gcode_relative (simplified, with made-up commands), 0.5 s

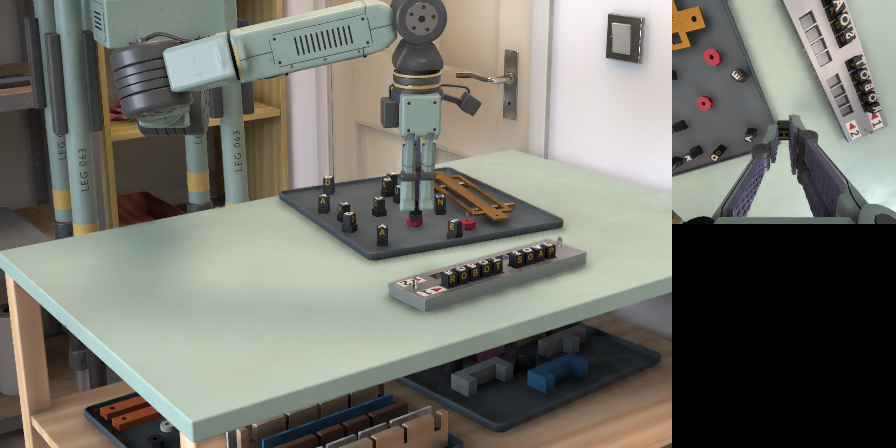R 697 209 96, -2 0 -100, 95 -31 -2, 12. Base. Camera 2009 -461 534, -88 37 -31, 39 92 -2

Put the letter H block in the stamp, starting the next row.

G91 G1 X91.4 Y-18.1 Z-10.8 A0.2 B0.0 C25.0 S8.5
